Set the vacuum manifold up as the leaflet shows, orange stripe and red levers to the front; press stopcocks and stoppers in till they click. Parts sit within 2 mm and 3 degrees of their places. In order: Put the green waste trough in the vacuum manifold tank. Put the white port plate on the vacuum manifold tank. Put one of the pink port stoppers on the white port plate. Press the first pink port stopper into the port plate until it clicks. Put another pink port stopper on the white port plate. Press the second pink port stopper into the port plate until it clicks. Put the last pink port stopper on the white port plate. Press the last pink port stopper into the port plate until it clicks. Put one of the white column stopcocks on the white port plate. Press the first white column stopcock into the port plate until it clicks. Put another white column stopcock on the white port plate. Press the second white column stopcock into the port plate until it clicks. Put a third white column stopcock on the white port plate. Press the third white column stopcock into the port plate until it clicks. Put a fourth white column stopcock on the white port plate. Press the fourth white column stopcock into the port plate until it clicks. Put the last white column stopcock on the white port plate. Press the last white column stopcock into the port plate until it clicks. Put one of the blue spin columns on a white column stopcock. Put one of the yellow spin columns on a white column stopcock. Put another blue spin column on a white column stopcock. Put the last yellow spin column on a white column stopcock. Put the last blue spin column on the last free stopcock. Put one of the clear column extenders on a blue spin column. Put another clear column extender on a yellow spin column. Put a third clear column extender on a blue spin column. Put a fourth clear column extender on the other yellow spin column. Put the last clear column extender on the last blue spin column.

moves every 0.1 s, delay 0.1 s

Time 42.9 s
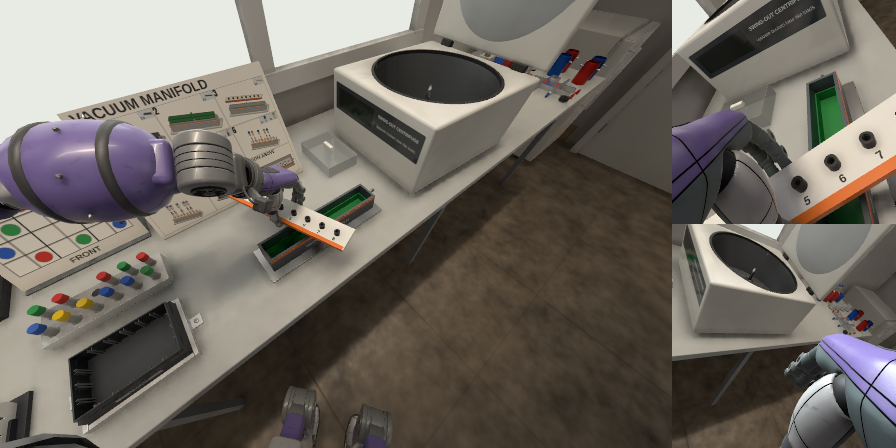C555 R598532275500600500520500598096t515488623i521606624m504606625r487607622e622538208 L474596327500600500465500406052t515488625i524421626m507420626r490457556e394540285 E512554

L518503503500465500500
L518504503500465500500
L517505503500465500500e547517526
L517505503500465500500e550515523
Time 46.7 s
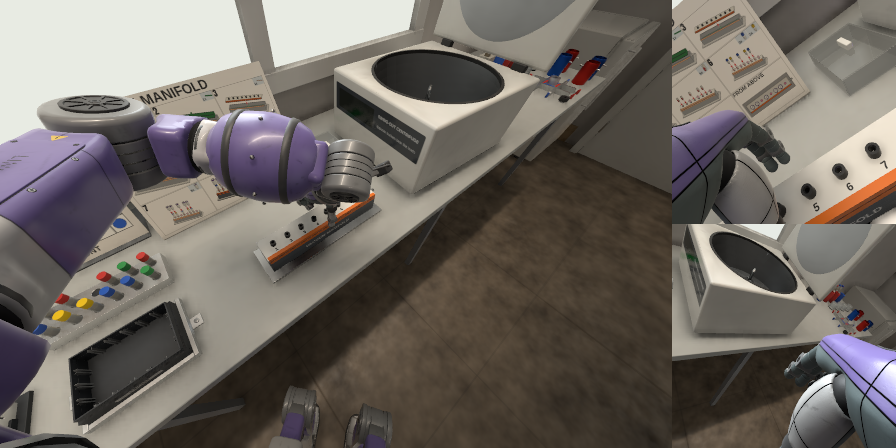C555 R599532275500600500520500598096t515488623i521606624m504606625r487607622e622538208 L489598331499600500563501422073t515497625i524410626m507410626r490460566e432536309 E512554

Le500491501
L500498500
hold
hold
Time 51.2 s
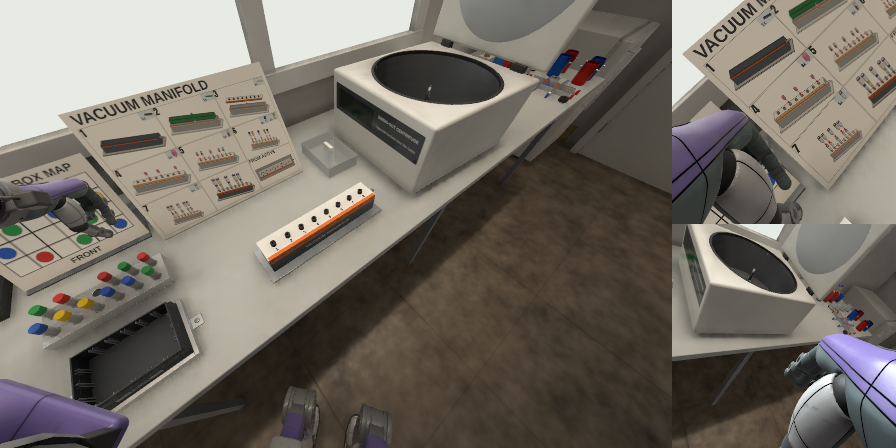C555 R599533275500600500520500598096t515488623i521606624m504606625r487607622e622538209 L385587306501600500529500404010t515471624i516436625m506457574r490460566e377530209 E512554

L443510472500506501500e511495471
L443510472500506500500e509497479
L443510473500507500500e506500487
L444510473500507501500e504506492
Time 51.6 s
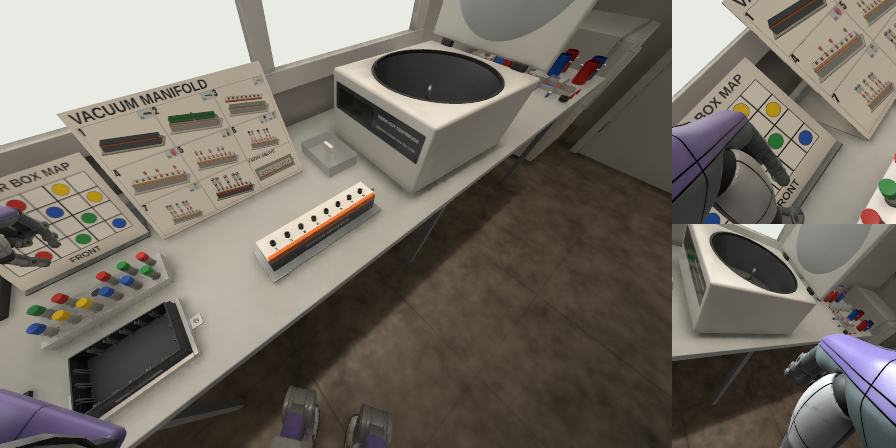C555 R598532275500600500520500598096t515488623i521606624m504606625r487607622e622538209 L361591294501600500521500402012t515472624i515434625m506457574r490460566e380528199 E512554

L443510472500507501500e503515496
L445510472500507500500e500520503
L445510473500507500500e497521511
L449510475499506501500e495517516
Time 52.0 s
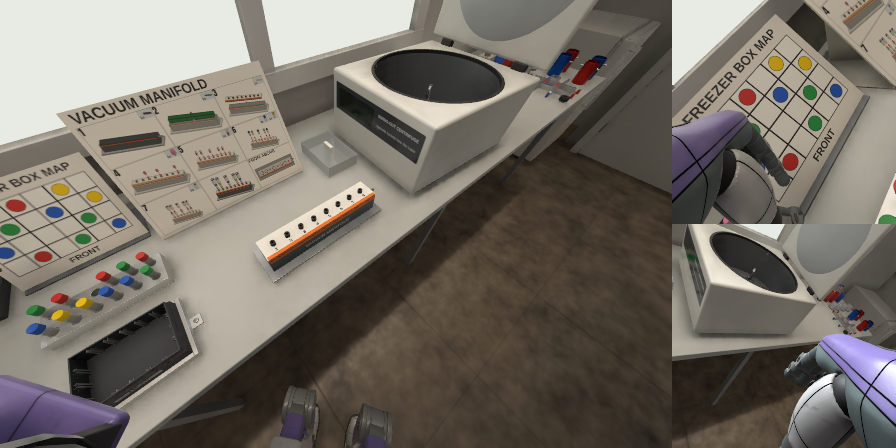C555 R598532275500600500520500598096t515488623i521606624m504606625r487607622e622538209 L337595283501600501511501401012t515472624i515434625m506457574r490460566e381536200 E512554

L454509478499505501500
L468506484499504501500
L480503490
L491501495500501501500
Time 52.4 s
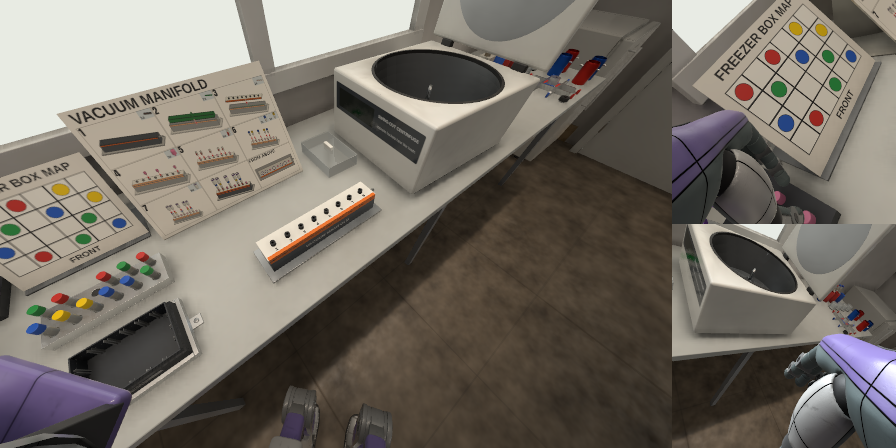C555 R598532275500600500520500598096t515488623i521606624m504606625r487607622e623538208 L323598276501600500505500400012t515472624i515434625m506457574r490460566e379540207 E512554

hold
hold
hold
L499511501
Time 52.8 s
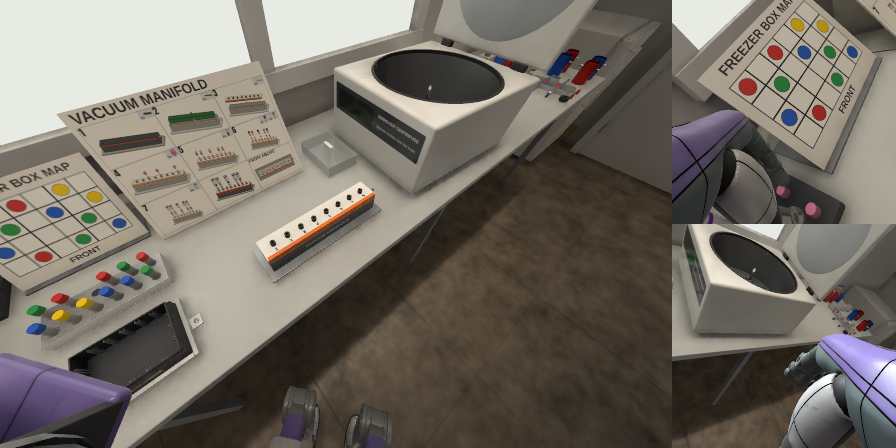C555 R598532275500600500520500598096t515488623i521606624m504606625r487607622e622538208 L322598275500600500505500400012t515472624i515434625m506457574r490460566e378540207 E512554

L499521503
L499527504
L500528503
L500524501
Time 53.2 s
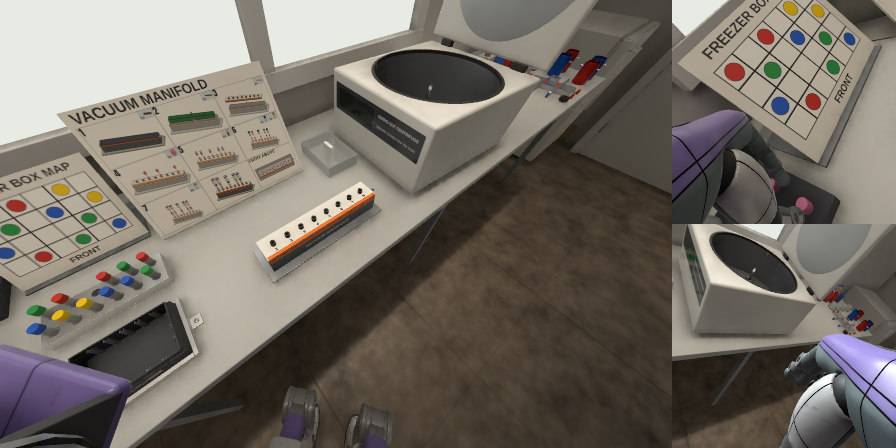C555 R598532275500600500520500598096t515488623i521606624m504606625r487607622e622538208 L322608276500600500505500400012t515472624i515434625m506457574r490460566e378545210 E512554

L500518501
L500510500
hold
hold
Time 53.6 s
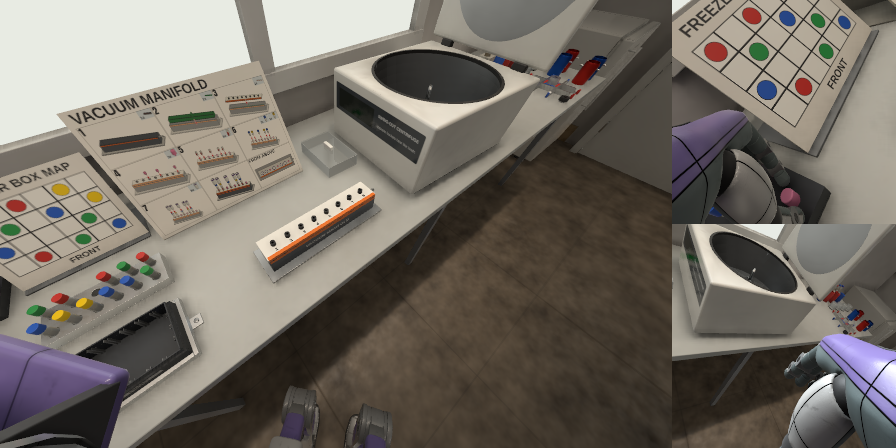C555 R598532275500600500520500598096t515488623i521606624m504606625r487607622e622538208 L322613277500600500505500400012t515472624i515434625m506457574r490460566e379547212 E512554

hold
Lt500495500i500504500
hold
Li500504500
Lt500496500i500504500
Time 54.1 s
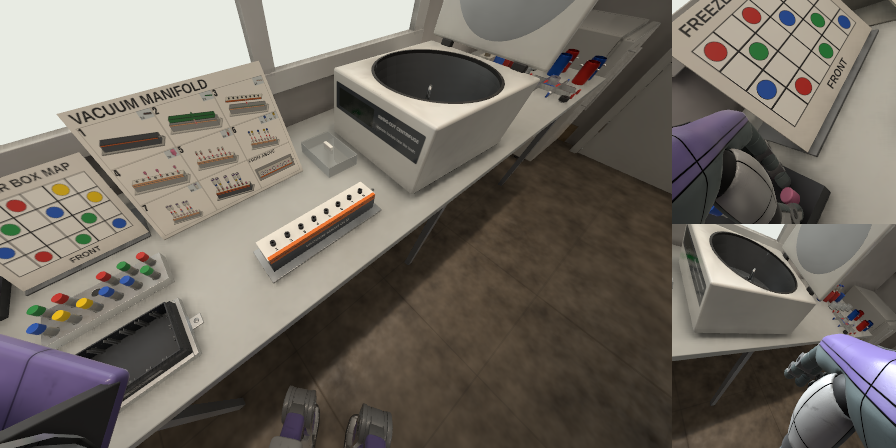C555 R598532275500600500520500598096t515488623i521606624m504606625r487607622e622538208 L322613277500600500505500400006t515468624i515437625m506457574r490460566e379547212 E512554

Li501504500
Lt500497500i501505500
Lt500501500i500501500
Lt500496499i500504499m500500499r500500499
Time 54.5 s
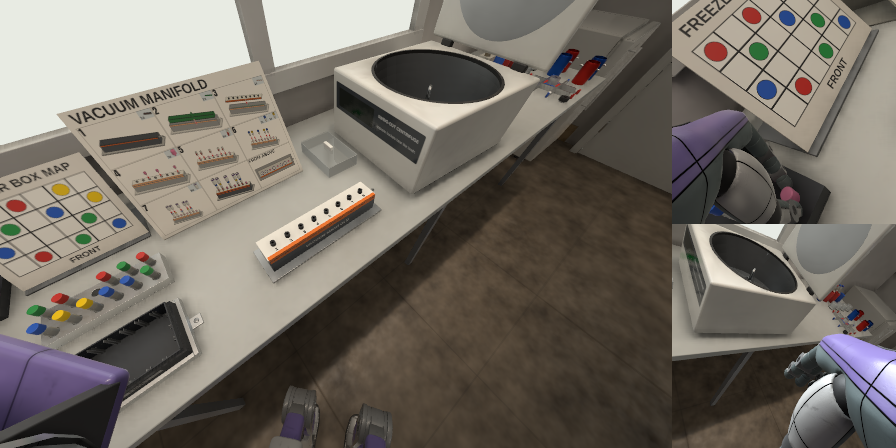C555 R598532275500600500520500598096t515488623i521606624m504606625r487607622e622538208 L322612277500600500505500400003t515467624i516440626m506457574r490460566e379547212 E512554

L500493500m500500497r500500497
L500480500t500494499i500504499
L508467503m500500497r500500497
L521459508m500500497r500499498
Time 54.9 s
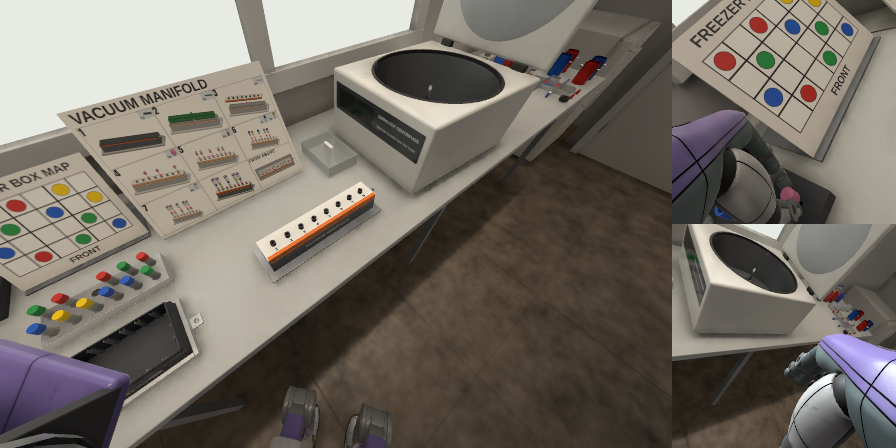C555 R598532275500600500520500598096t515488623i521606624m504606625r487607622e623538208 L323605277500600500505500400002t515466624i516440626m506457571r490460563e379543209 E512554

L537465514t501496499r500499498
L550479519
L558492522
L561498523
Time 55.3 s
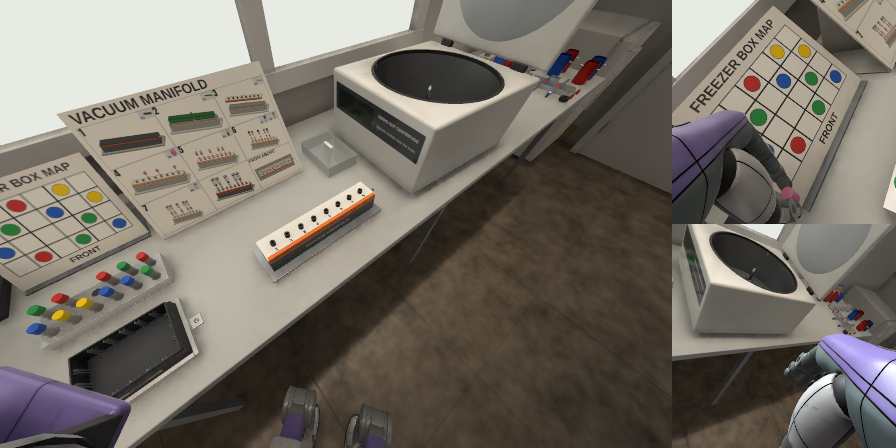C555 R598532275500600500520500598096t515488623i521606624m504606625r487607622e622538208 L342595284499600500505500400002t515466624i516440626m506457569r490459561e381535199 E512554

L562500523e501485495
L560500523e499488500
L561500523e497491505
L560500523e494494513
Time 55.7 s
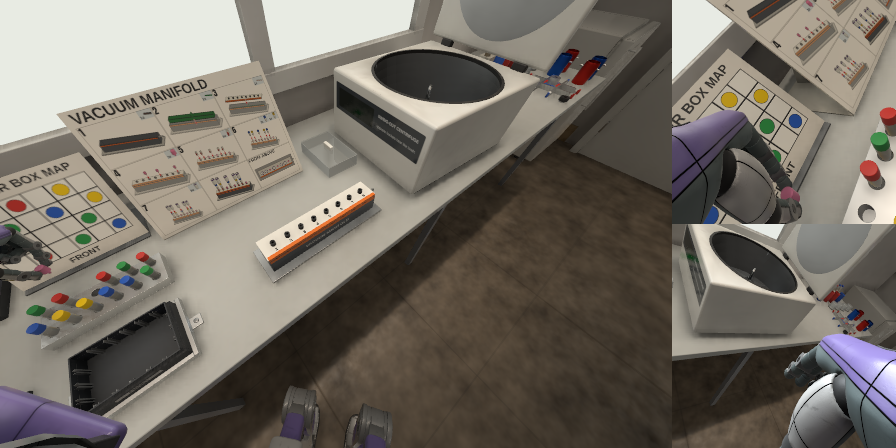C555 R598532275500600500520500598096t515488623i521606624m504606625r487607622e622538208 L367595294499600500505500400002t515466624i516440626m506457569r490459561e381529199 E512554

L562500524e492500518
L560500523e491506521
L561500523e490513528
L560500523e491512537
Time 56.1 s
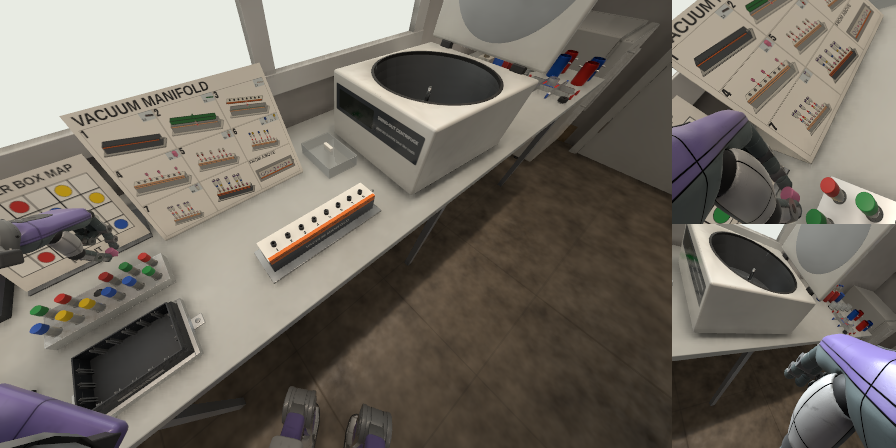C555 R599533275500600500520500598096t515488623i521606624m504606625r487607622e622539209 L393596304500600500505500400002t515466624i516440626m506457569r490459561e377532208 E512554

L559500523e490510545
L559499522
L560499523500499500500
L560500523
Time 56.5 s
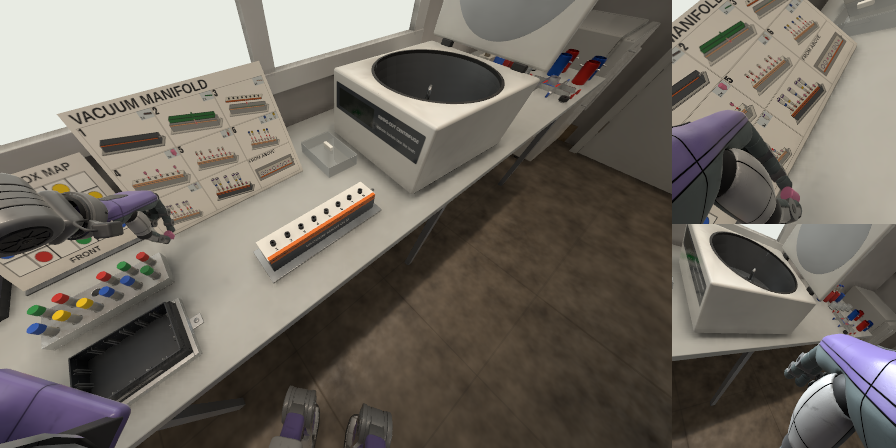C555 R598532275500600500520500598096t515488623i521606624m504606625r487607622e622538209 L418595313500600500505500400002t515466624i516440626m506457569r490459561e373533231 E512554

L561500523
L561500523
L561500523
L560500523e536484577
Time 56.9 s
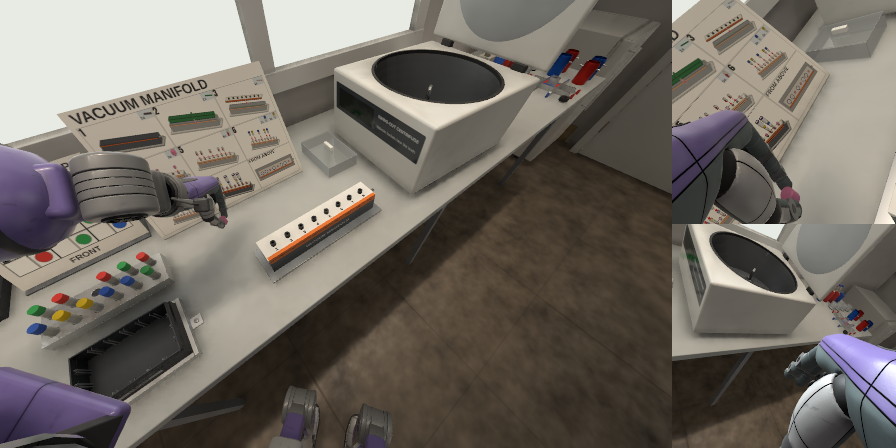C555 R598532275500600500520500598096t515488623i521606624m504606625r487607622e622538208 L443595323499600500506500400002t515466624i516440626m506457569r490459561e379527265 E512554

L561500523e545485572
L562499523e551489564
L562499522e557492556
L561500522e556496546
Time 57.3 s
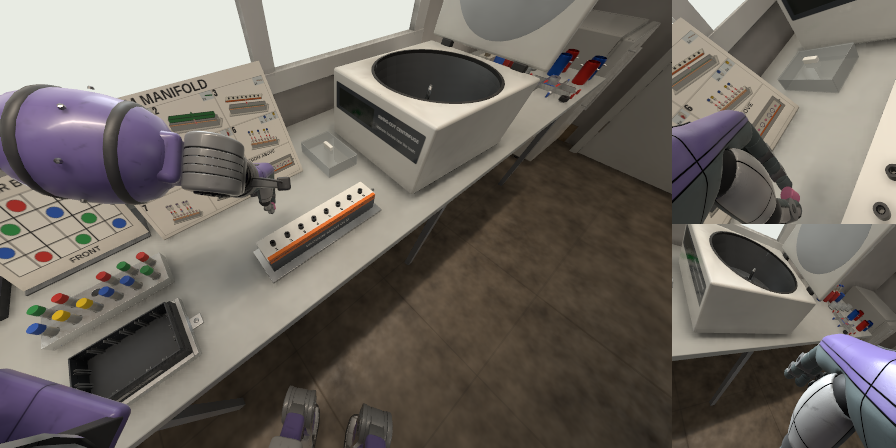C555 R598532275500600500520500598096t515488623i521606624m504606625r487607622e622538208 L469595333499600500506500400002t515466624i516440626m506457569r490459561e400522293 E512554

L561499522500500499500e558498538
L562500523e559500532
L561500523e560502526
L558500522e556505519
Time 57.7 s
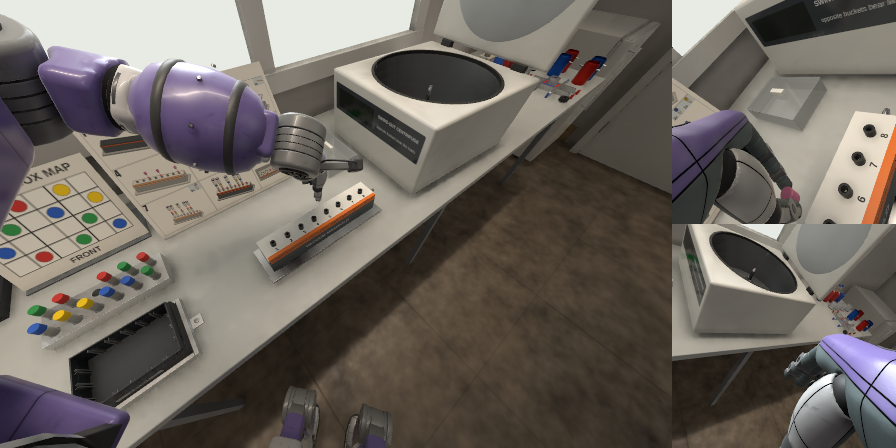C555 R598532275500600500520500598096t515488623i521606624m504606625r487607622e622538208 L494595343500600499507499400002t515466624i516440626m506457569r490459561e425521307 E512554

L551499518e550504513
L538499513
L526500510
L515500507
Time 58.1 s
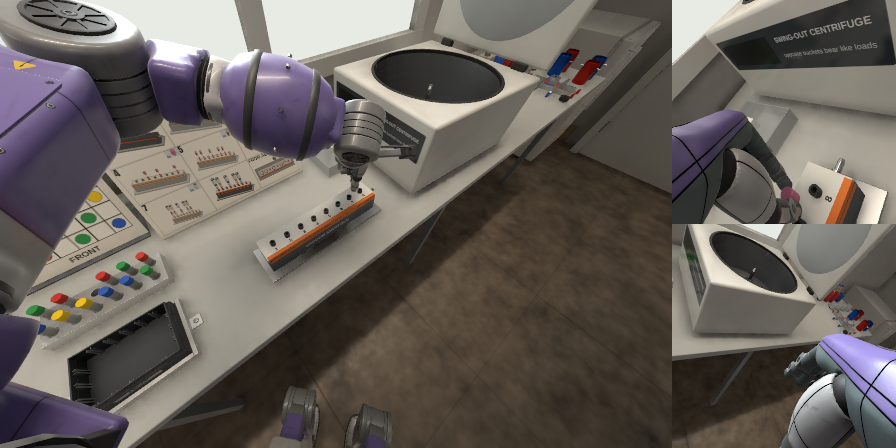C555 R598532275500600500520500598096t515488623i521606624m504606625r487607622e622538208 L512594349500600499506499400002t515466624i516440626m506457569r490459561e442523311 E512554

L508500503
L504500501
hold
hold
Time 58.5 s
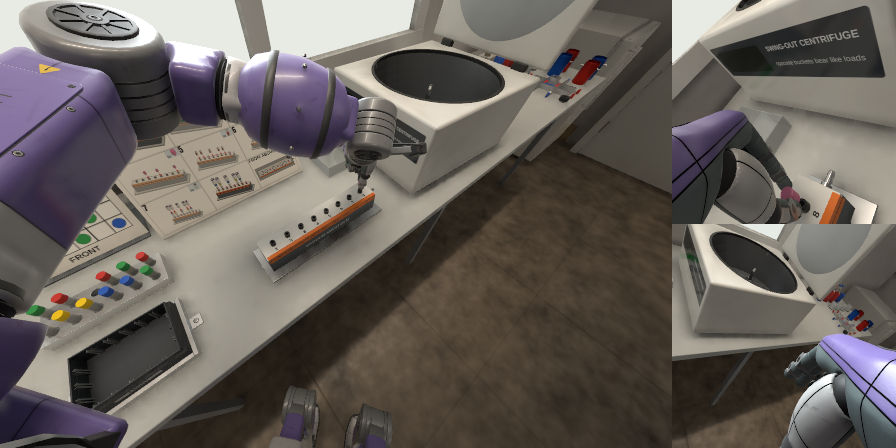C555 R598532275500600500520500598096t515488623i521606624m504606625r487607622e622538208 L514595350500600500506500400002t515466624i516440626m506457569r490459561e444523311 E512554

hold
L499504500502500499500
L499507499503500499500
L499509499
L499509499
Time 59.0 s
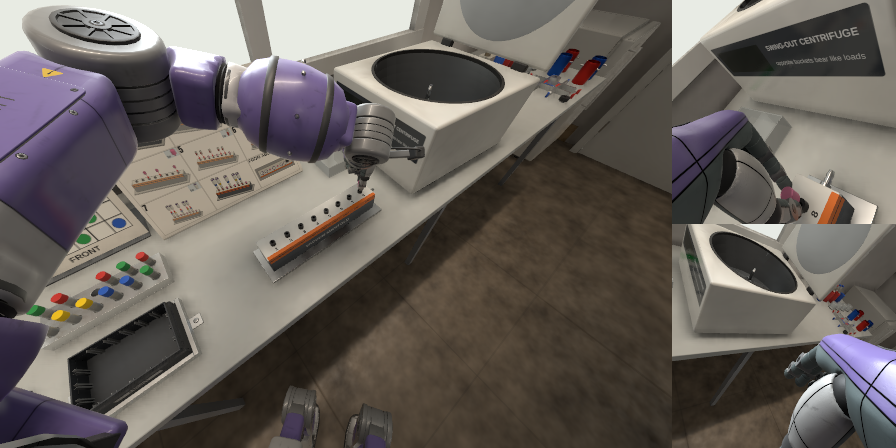C555 R598532275500600500520500598096t515488623i521606624m504606625r487607622e623538208 L514596350501600502506502400002t515466624i516440626m506457569r490459561e444525311 E512554

hold
L500502500
hold
hold
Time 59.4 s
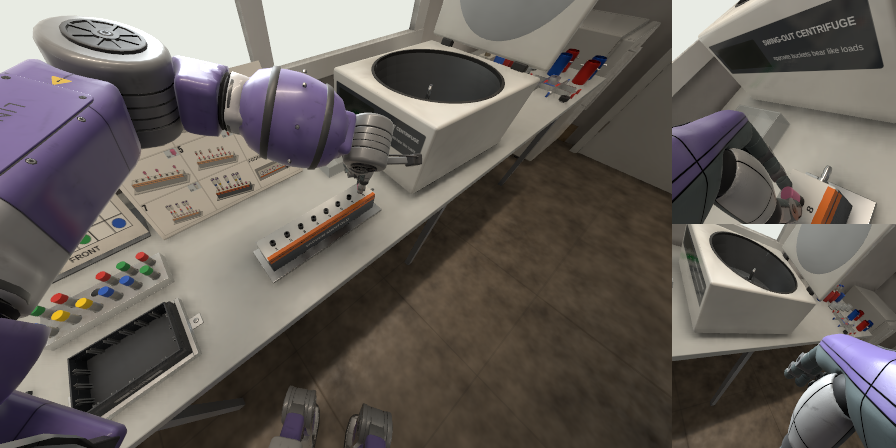C555 R598532275500600500520500598096t515488623i521606624m504606625r487607622e622538208 L514598350501600502506502400002t515466624i516440626m506457569r490459561e444526311 E512554

Lt500498499i500502499
Lt501500500i500501500
Lt500501500i500499500
Lt500502500i500498500
Lt500502500i500497500
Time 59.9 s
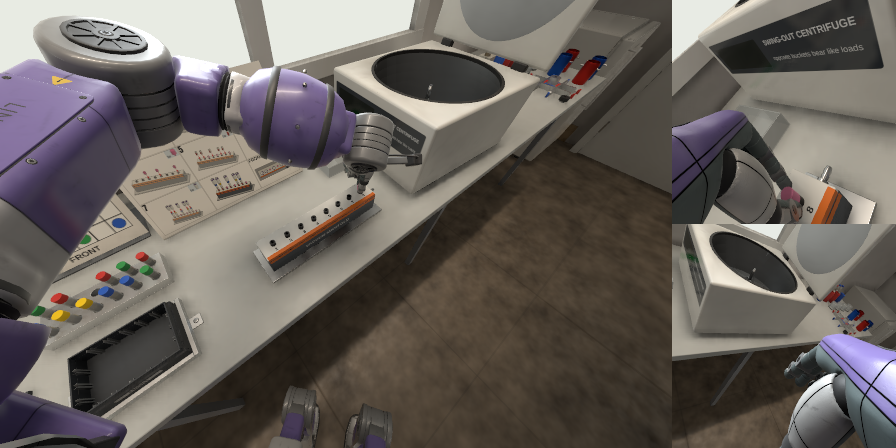C555 R598532275500600500520500598096t515488623i521606624m504606625r487607622e622538208 L514598350501600502506502400004t516467625i516440626m506457569r490459561e444526311 E512554

Lt500503500i500497500
Lt500505500i499495500m500500502r500501502
Lr500501503
Lm500500502r500501504
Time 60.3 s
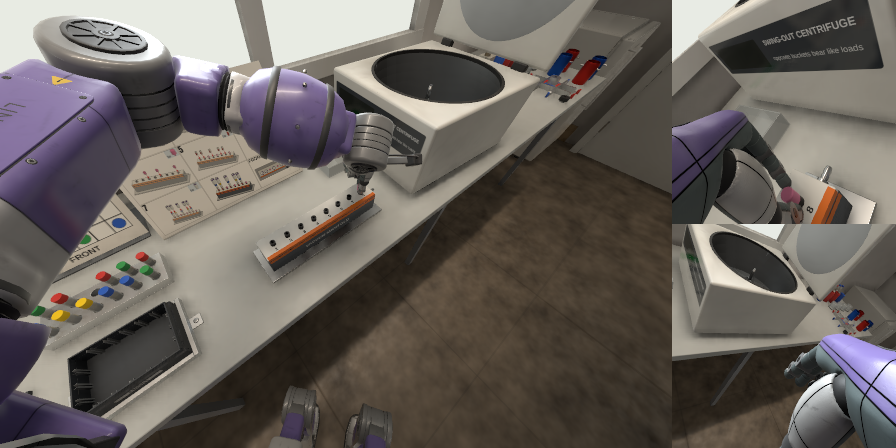C555 R598532275500600500520500598096t515488623i521606624m504606625r487607622e622538208 L514598350501600502506502400010t515471624i515436626m506457570r490459562e444526311 E512554

Lm500500502r500500503
L500495501499500500500m500500502r500500502
L500487502498500501500m500500502
L500485506m500500502r500500501e503488500
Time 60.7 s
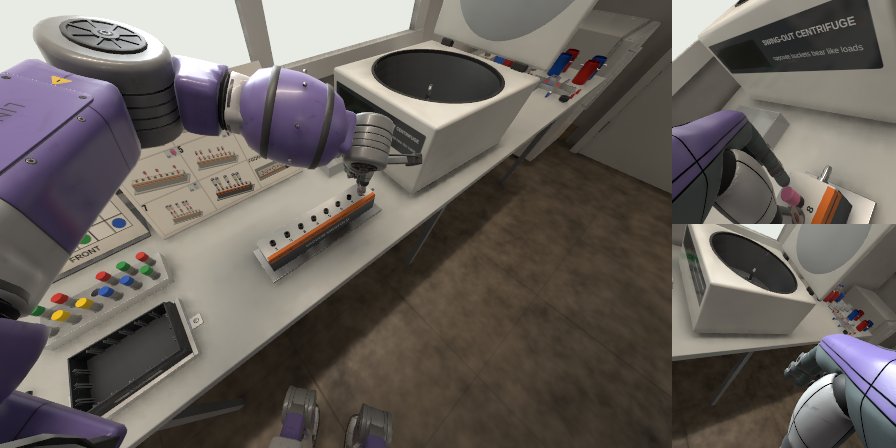C555 R598532275500600500520500598096t515488623i521606624m504606625r487607622e622538208 L514597350501600502506501400013t515473624i515434626m506457572r490460565e444525311 E512554

L500492513499499501500
L500499515
L500506509
L500507502
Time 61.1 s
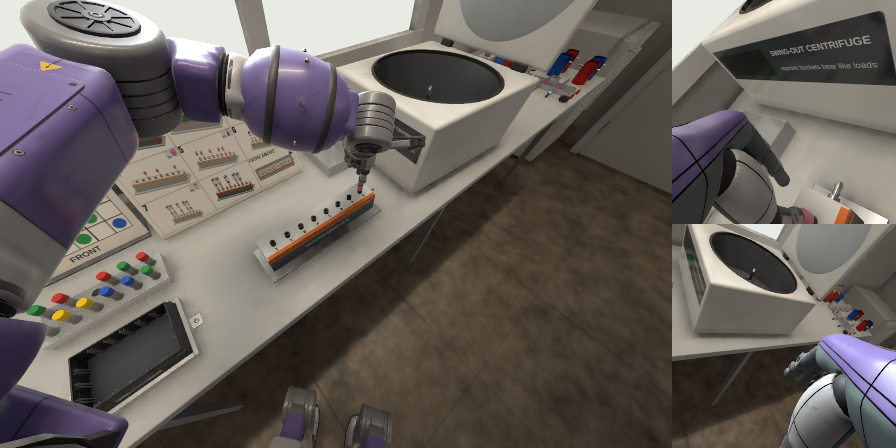C555 R598532275500600500520500598096t515488623i521606624m504606625r487607622e622538208 L514594355500600500507500400013t515473624i515434626m506457574r490460566e445524311 E512554

L500508499
L499510500t499500500
L499513500
L498514500
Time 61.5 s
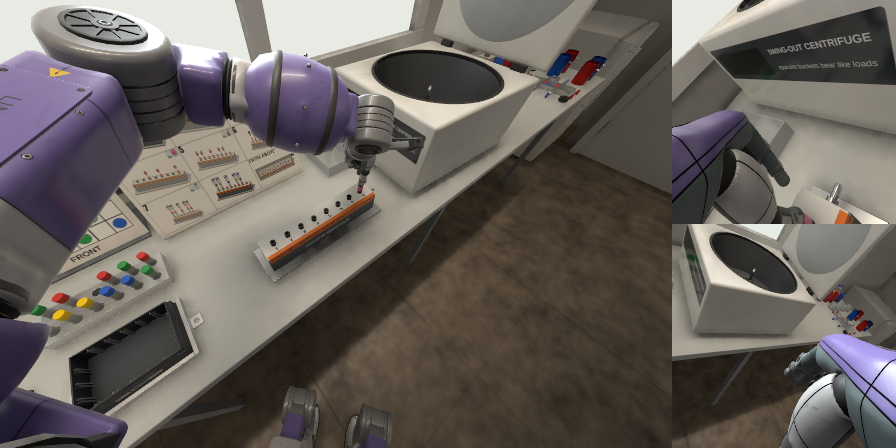C555 R598532275500600500520500598096t515488623i521606624m504606625r487607622e622538209 L514595355500600500507500400013t515473624i515434626m506457574r490460566e445525312 E512554

hold
L498510500
L498502500t501501501
L498495500
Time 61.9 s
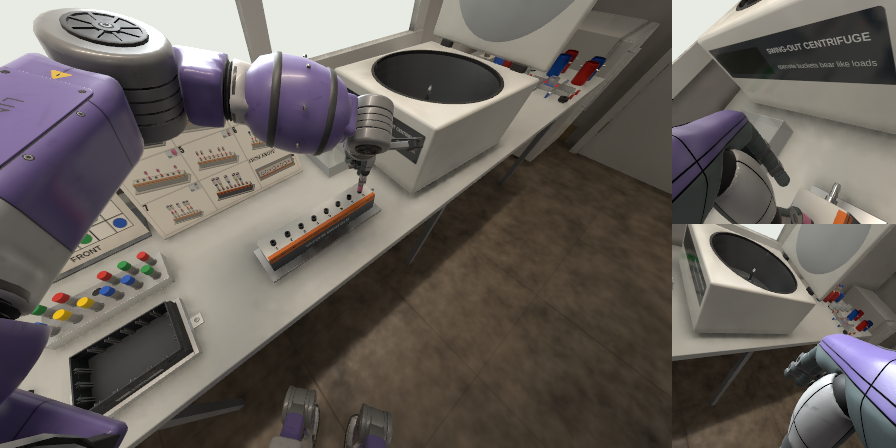C555 R598532275500600500520500598096t515488623i521606624m504606625r487607622e622538209 L514595355500600499507499400012t515472624i515434626m506457574r490460566e445524312 E512554

L499489500
L500487500
hold
hold
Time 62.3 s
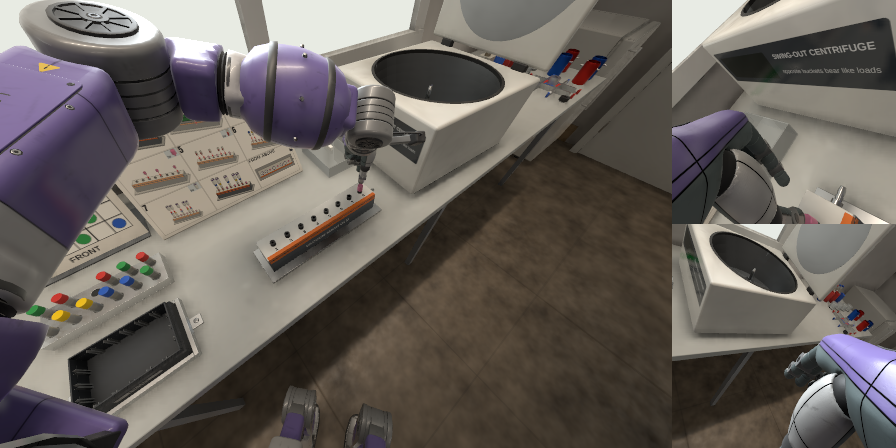C555 R598532275500600500520500598096t515488623i521606624m504606625r487607622e622538209 L514592355500600500507500400013t515473625i515434626m506457574r490460566e444523311 E512554

hold
hold
L494499497
L486499495e486494498
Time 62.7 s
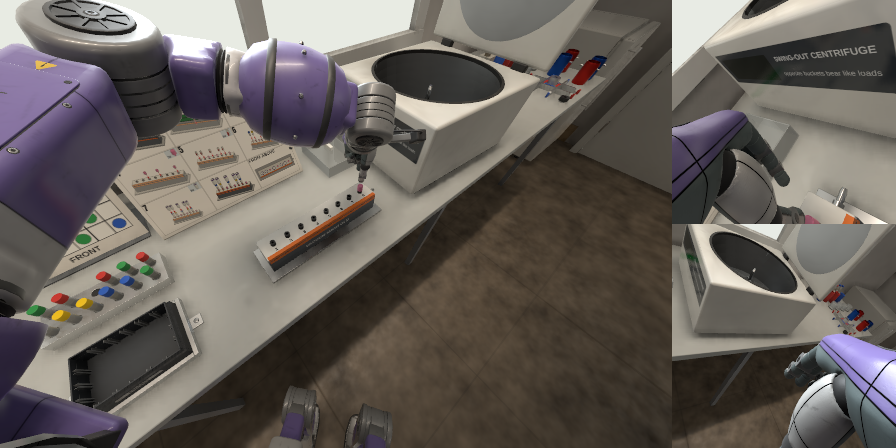C555 R598532275500600500520500598096t515488623i521606624m504606625r487607622e622538208 L513591354500600500507500400013t515473625i515434626m506457574r490460566e443523311 E512554

L473499492500499500500e473494496
L460498488500497500500e462493493
L449498483500497500500e454496489
L443497481500497500500e446495483
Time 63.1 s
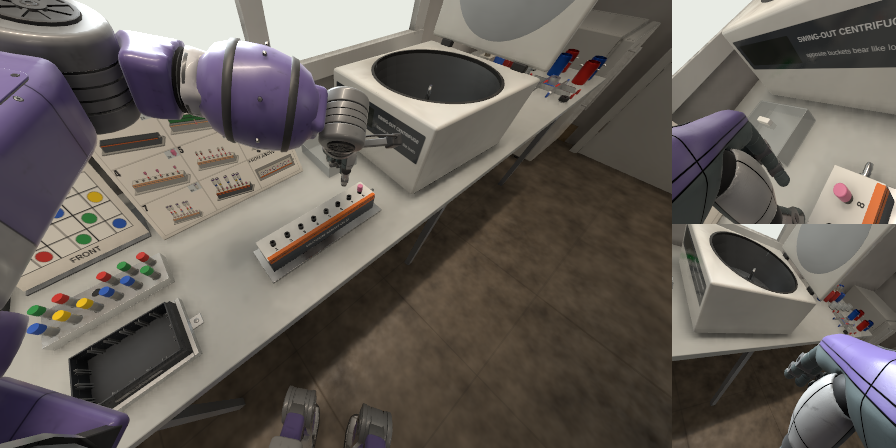C555 R599532275500600500520500598096t515488623i521606624m504606625r487607622e622538209 L498591349500600501510501400013t515473625i515434626m506457574r490460566e429520308 E512554

L439498479499496500500e442497477
L440497480499496500500e446496473
L439498480499496500500
L440498480499496501500
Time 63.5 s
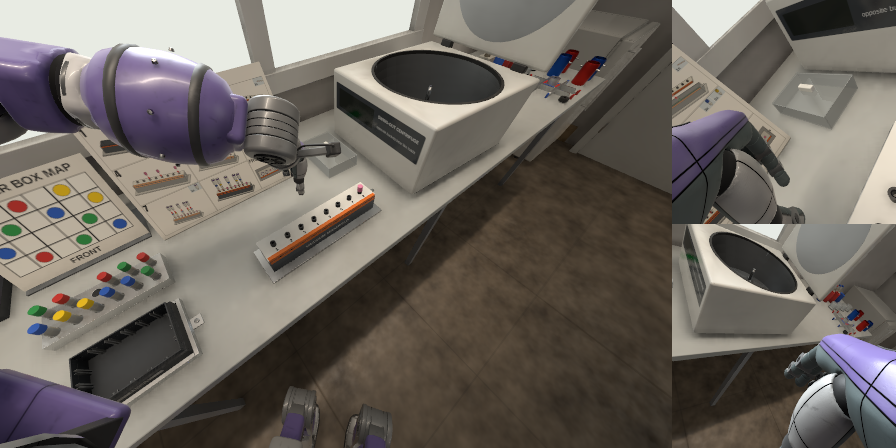C555 R598532275500600500520500598096t515488623i521606624m504606625r487607622e622538208 L472590340501600500515500401013t515473625i515434626m506457574r490460566e405519297 E512554

L439496480500496501500
L440498480500497500500
L440498480500497500500
L439498480499496501500
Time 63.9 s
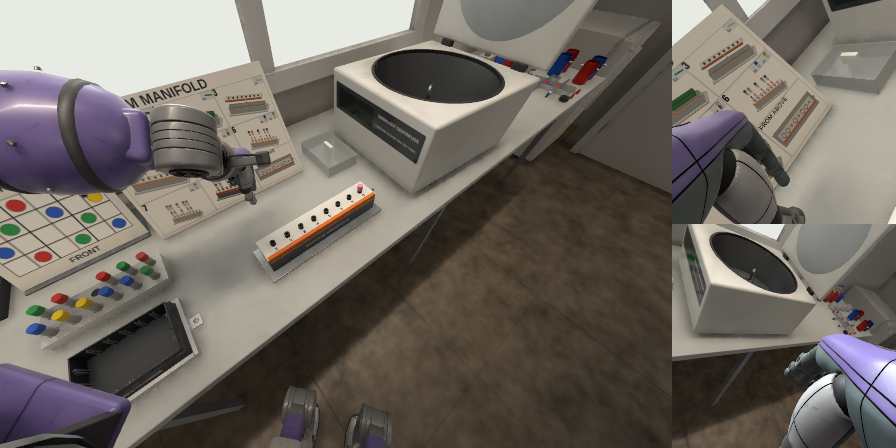C555 R598532275500600500520500598096t515488623i521606624m504606625r487607622e622538208 L447588332501600501520500402013t515473625i515434626m506457574r490460566e384523274 E512554

L440497481499496501500
L439497480500496500500
L438498479500496500500e483518428
L439498479500496500500e491520431
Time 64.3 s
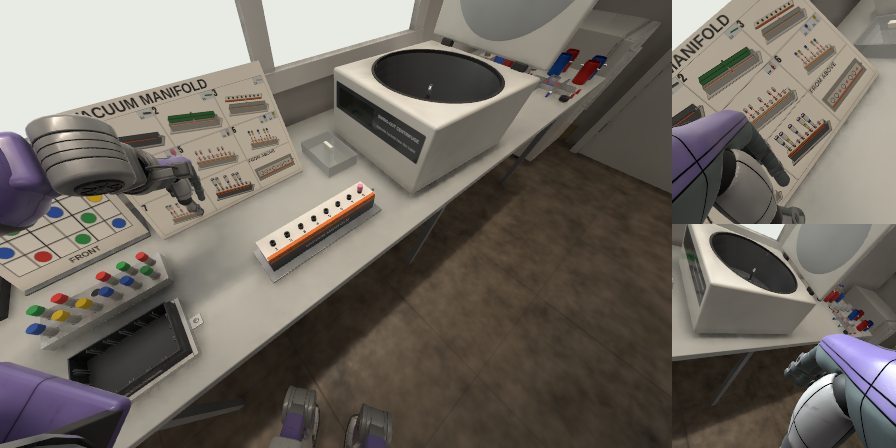C555 R598532275500600500520500598096t515488623i521606624m504606625r487607622e623538209 L421587323500600500525500403013t515473625i515434626m506457574r490460566e374530246 E512554

L439498480500496500500e498519436
L439498480500496501500e503516442
L439497480500496501500e506509450
L440497480499497500500e508507459
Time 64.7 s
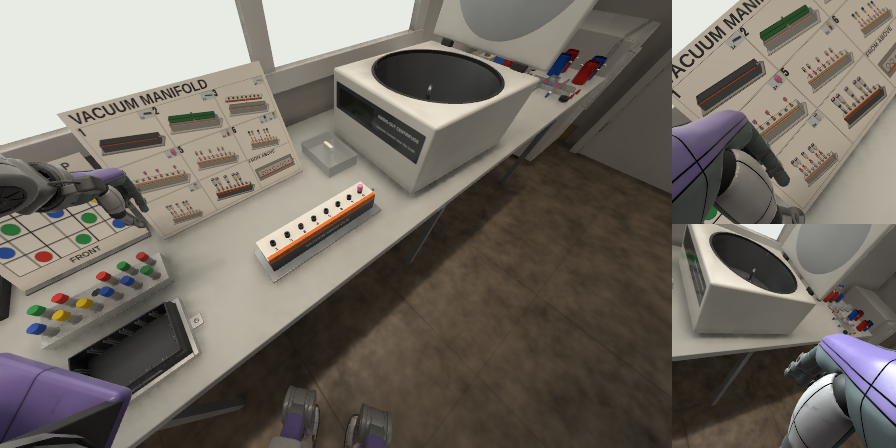C555 R599532275500600500520500598096t515488623i521606624m504606625r487607622e622538209 L396586315500600501531501405013t515473625i515434626m506457574r490460566e374537221 E512554

L438497480499497500500e508503464
L439497480500496500500e508501472
L438498479500496501500e508502475
L440497480500496501500e506501483
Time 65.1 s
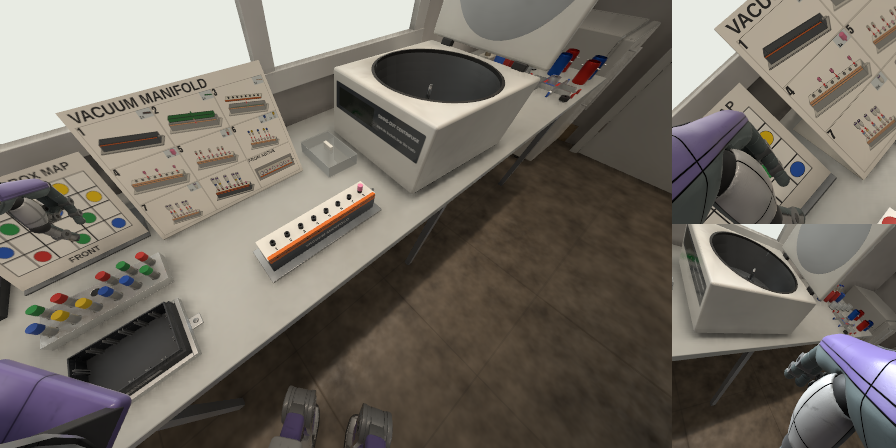C555 R598532275500600500520500598096t515488623i521606624m504606625r487607622e622538209 L370585306501600500536500407013t515473625i515434626m506457574r490460566e378538208 E512554

L441498481500496501500e504500489
L439498480500496500500e502499494
L440497480500497500500e500500500
L439498479500497501500e498501505
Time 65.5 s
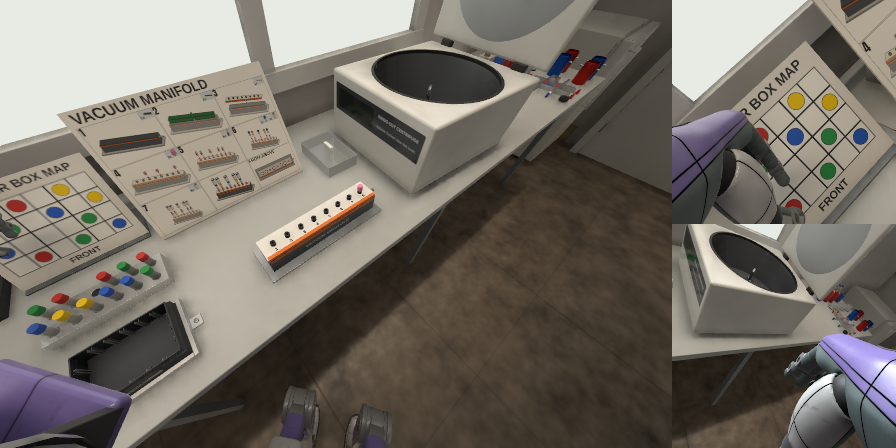C555 R598532275500600500520500598096t515488623i521606624m504606625r487607622e622538209 L344584297501600500541500409013t515473625i515434626m506457574r490460566e379538205 E512554

L440498481500497501500e497501509
L441502481500496501500e495503515
L447516482500496501500
L457530485
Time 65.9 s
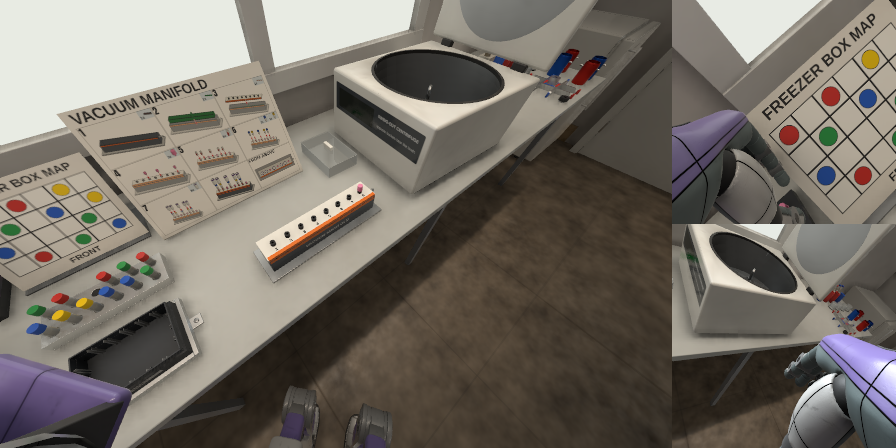C555 R598532275500600500520500598096t515488623i521606624m504606625r487607622e622538209 L320586289501600501545500411013t515473625i515434626m506457574r490460566e377539210 E512554

L476533492
L491528497499499501500
L498517500
hold
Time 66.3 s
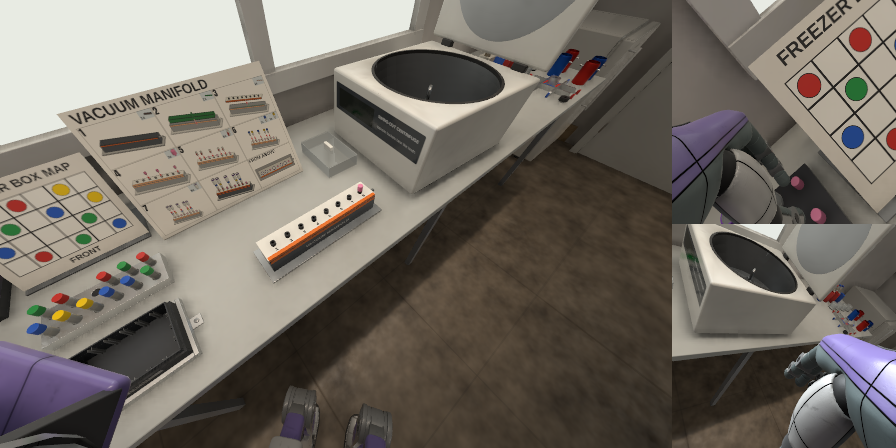C555 R598532275500600500520500598096t515488623i521606624m504606625r487607622e622538209 L314597287500600500546500411013t515473625i515434626m506457574r490460566e377543214 E512554

hold
hold
L501511500
L501521500
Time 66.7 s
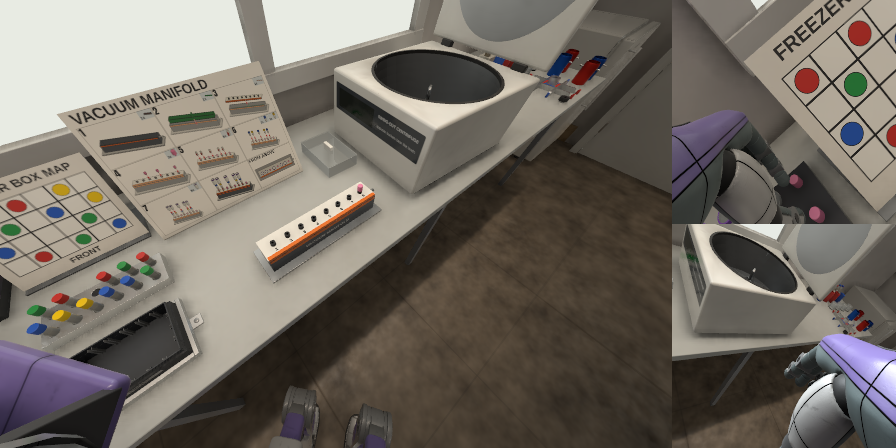C555 R598532275500600500520500598096t515488623i521606624m504606625r487607622e622538209 L314599287500600500546500411013t515473625i515434626m506457574r490460566e377543215 E512554

L501527500
L501527500
L500523500
L500517500
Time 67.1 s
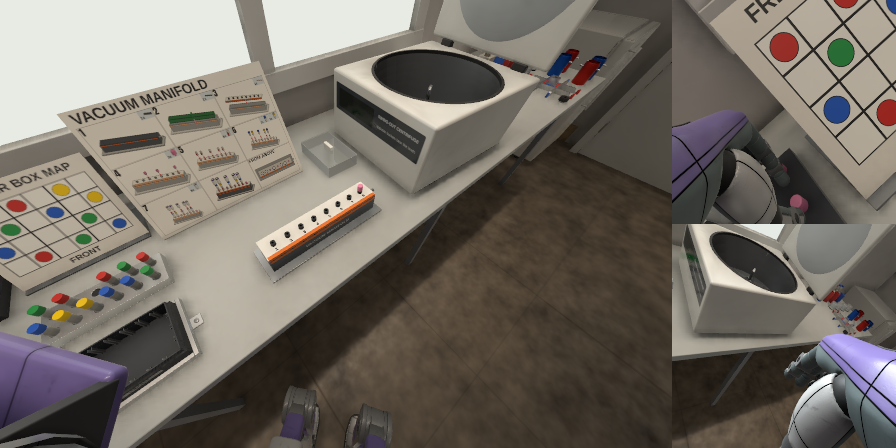C555 R598532275500600500520500598096t515488623i521606624m504606625r487607622e622538209 L314610287500600500546500411013t515473625i515434626m506457574r490460566e377547217 E512554

L500510500
hold
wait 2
Lt500494500i501506500
hold
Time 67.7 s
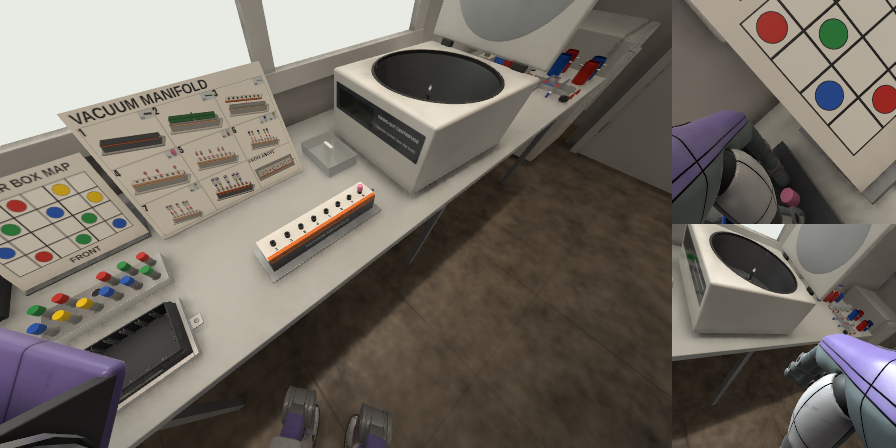C555 R598532275500600500520500598096t515488623i521606624m504606625r487607622e622538209 L314612287500600500546500411013t515473625i515434626m506457574r490460566e378548217 E512554

Lt500494500i501506500
Lt499495500i500506500
Lt499495500i500506500
Lt500498499i500502499
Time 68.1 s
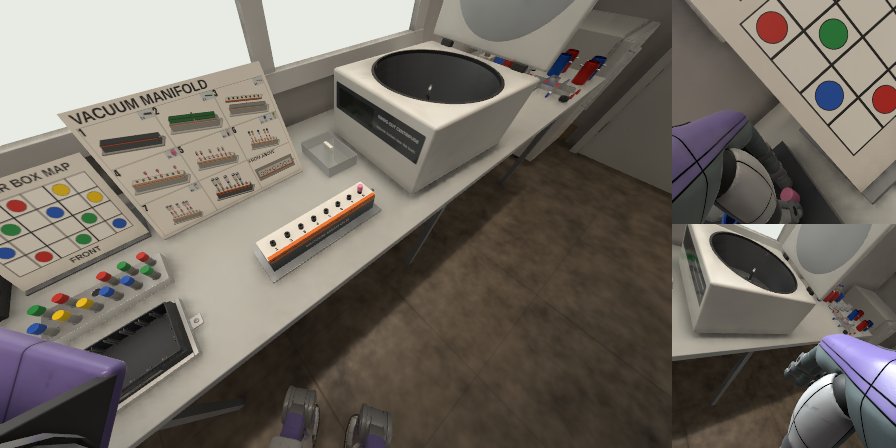C555 R598532275500600500520500598096t515488623i521606624m504606625r487607622e622538209 L314612287500600500546500411003t515467625i516440626m506457574r490460566e378548217 E512554

Lt501495498i501505498m500500499r500500498
L500501500m500500497r500500497
L500493500t501493498i501507498
L500480500m500500497r500500497
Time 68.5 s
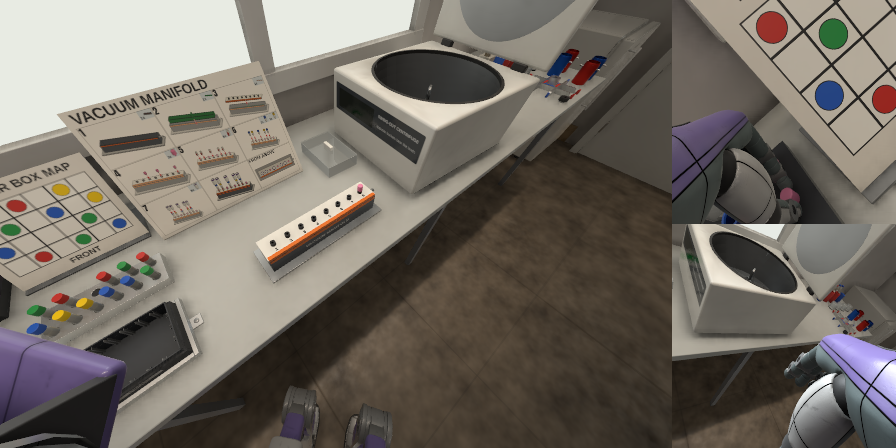C555 R598532275500600500520500598096t515488623i521606624m504606625r487607622e622538209 L314612287500600500546500411003t515466624i516441626m506456572r490460564e378548217 E512554

L503465501
L509451502m500500497r500499498e500484485
L523451506
L540465510
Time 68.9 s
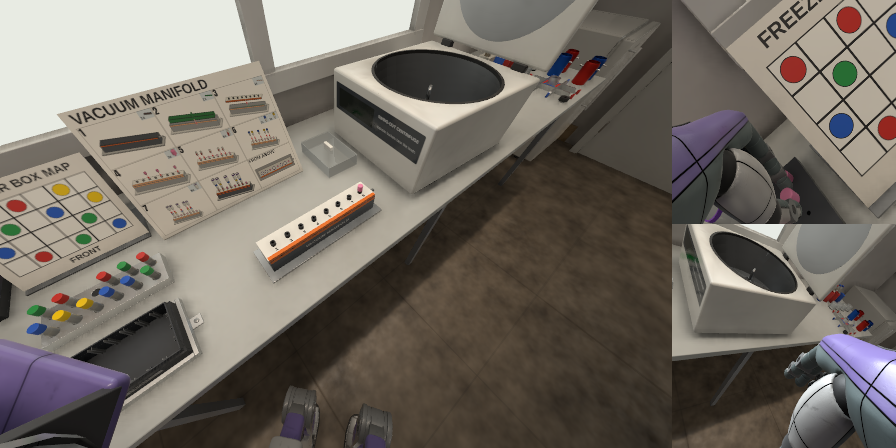C555 R598532275500600500520500598096t515488623i521606624m504606625r487607622e622538209 L317596288500600500546500411002t515466624i516442626m507456569r490459561e378541211 E512554

L555481514
L561493516e506494481
L564500517e505499487
L562502516e503502494
